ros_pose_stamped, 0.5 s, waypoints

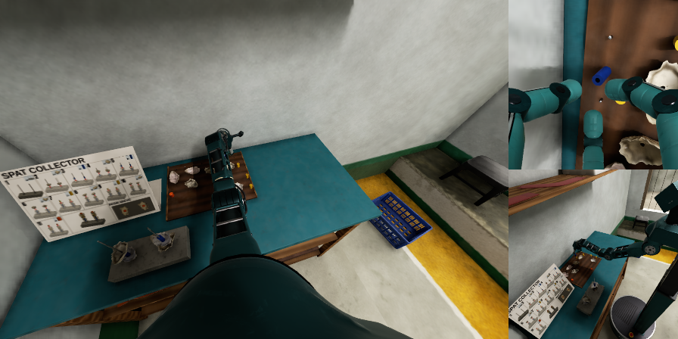R 767 86 88, 38 5 -93, -91 23 -36, 26, tips 0 -21 152, 18 11 153, -18 11 152. Base. Camera 107 -7 706, 64 -6 -77, -10 -100 0
pose: {position: {x: 0.7673, y: 0.0864, z: 0.0884}, orientation: {x: -0.612, y: 0.767, z: -0.102, w: 0.164}}
gripper: {position: 0.0257}
thumb: {thumb_x: 0.0000, thumb_y: -0.0209, thumb_z: 0.1523}
index: {index_x: 0.0184, index_y: 0.0106, index_z: 0.1527}
middle: {middle_x: -0.0184, middle_y: 0.0106, middle_z: 0.1525}
base: {forward: 0.0000, left: 0.0000, turn_left: 0.000}

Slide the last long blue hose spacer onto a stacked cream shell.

pose: {position: {x: 0.7778, y: 0.0875, z: 0.0537}, orientation: {x: -0.612, y: 0.768, z: -0.099, w: 0.161}}
gripper: {position: 0.0253}
index: {index_x: 0.0182, index_y: 0.0110, index_z: 0.1526}
middle: {middle_x: -0.0183, middle_y: 0.0110, middle_z: 0.1524}
base: {forward: -0.0001, left: 0.0000, turn_left: 0.000}
